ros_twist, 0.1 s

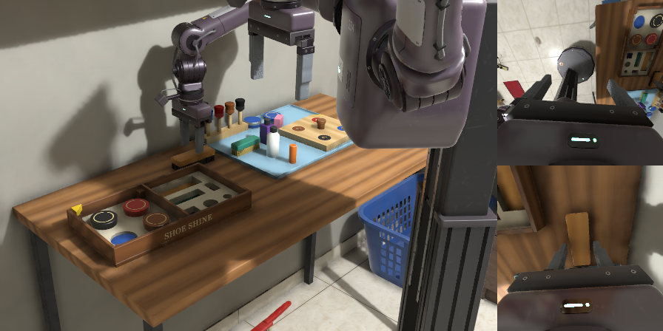R 440 -421 59, 0 0 -100, 64 -77 0, 50. L 271 130 418, 0 0 -100, 52 -85 0, 110. Base. Camera 366 1067 734, -5 -89 -44, -100 5 1

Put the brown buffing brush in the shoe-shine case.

right_twist: {linear: {x: -0.005, y: 0.003, z: -0.051}, angular: {x: 0.00, y: 0.00, z: 0.00}}
right_gripper: {position: 0.050}
left_twist: {linear: {x: 0.000, y: 0.000, z: 0.000}, angular: {x: 0.00, y: 0.00, z: 0.00}}
left_gripper: {position: 0.110}
cmd_vel: {linear: {x: 0.000, y: 0.000}, angular: {z: 0.00}}
